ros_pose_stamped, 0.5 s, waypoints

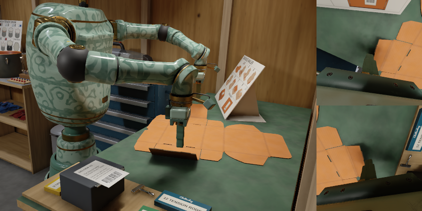R 535 -329 94, 3 -2 -100, 1 -100 2, 0. L 536 263 93, 2 0 -100, 0 -100 0, 0. Base. Camera 637 -1110 450, -21 93 -29, 97 23 3
right_pose: {position: {x: 0.5353, y: -0.3292, z: 0.0938}, orientation: {x: 1.000, y: 0.005, z: 0.014, w: 0.011}}
right_gripper: {position: 0.0000}
left_pose: {position: {x: 0.5361, y: 0.2625, z: 0.0927}, orientation: {x: 1.000, y: -0.001, z: 0.011, w: 0.000}}
left_gripper: {position: 0.0000}
base: {forward: 0.0000, left: 0.0000, turn_left: 0.000}

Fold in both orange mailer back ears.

right_pose: {position: {x: 0.6117, y: -0.2602, z: 0.0838}, orientation: {x: 0.999, y: 0.024, z: 0.001, w: 0.026}}
left_pose: {position: {x: 0.6029, y: 0.1959, z: 0.0827}, orientation: {x: 1.000, y: -0.019, z: -0.004, w: -0.013}}
base: {forward: 0.0003, left: 0.0004, turn_left: 0.000}
